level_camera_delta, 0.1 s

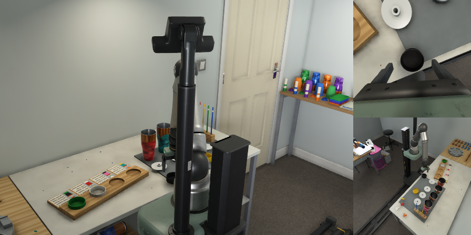R 9 902 1537, -5 99 13, 93 0 36, 99. Base. Camera 986, 1 38 93, 100 -2 0

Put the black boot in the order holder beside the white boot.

R500516500
